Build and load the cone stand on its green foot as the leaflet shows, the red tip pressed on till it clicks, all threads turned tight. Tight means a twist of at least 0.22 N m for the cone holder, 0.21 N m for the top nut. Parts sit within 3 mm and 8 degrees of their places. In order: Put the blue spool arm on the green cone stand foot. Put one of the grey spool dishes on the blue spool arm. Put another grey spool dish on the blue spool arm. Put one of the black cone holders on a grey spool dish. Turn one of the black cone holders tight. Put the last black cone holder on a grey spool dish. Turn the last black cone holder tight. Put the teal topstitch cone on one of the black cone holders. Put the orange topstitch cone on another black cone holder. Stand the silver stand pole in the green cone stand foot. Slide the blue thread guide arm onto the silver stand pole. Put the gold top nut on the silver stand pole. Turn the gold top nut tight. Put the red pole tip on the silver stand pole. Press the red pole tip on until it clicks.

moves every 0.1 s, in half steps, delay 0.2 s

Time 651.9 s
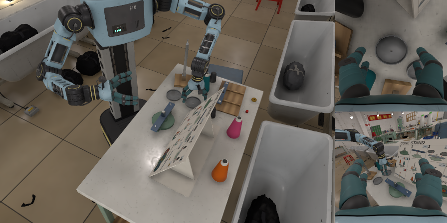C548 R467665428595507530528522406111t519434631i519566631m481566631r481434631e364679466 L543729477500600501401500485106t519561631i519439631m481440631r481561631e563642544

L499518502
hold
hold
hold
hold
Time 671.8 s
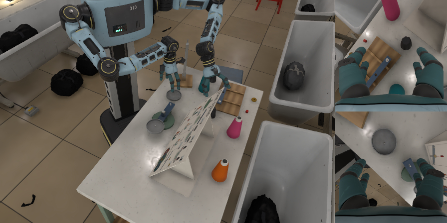C548 R511709487502600493554493416105t519439631i519561631m481561631r481439631e442661456 L575705473538581456408528472106t519561631i519439631m481439631r481561631e565631567

R516574521510486501500 L573498505498492482500
R504548508505494498500 L542498502
L517498500498496493500
R497508501
hold
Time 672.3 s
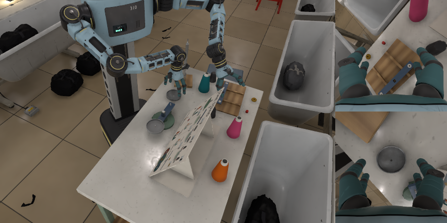C548 R516722492499600500563500422105t519439631i519561631m481561631r481439631e445664463 L590705474548576457413536467106t519561631i519439631m481439631r481561631e565631568

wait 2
R498498499
hold
R497498497 L494498498
hold
R496498499
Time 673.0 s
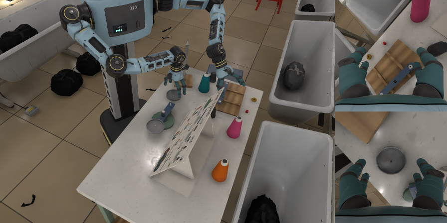C548 R516722492500600500562500422105t519439631i519561631m481561631r481439631e445664463 L590705474548576457413536467106t519561631i519439631m481439631r481561631e565631567

hold
hold
R496514501
R496532501
R494550500
R496554501
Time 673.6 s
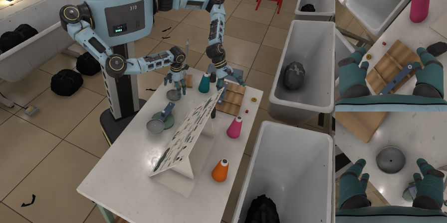C548 R516724492500600500562500422105t519439631i519561631m481561631r481439631e444665463 L589705474548576457413536467106t519561631i519439631m481439631r481561631e565631567

R496546501
R497534501
hold
R498508499
hold
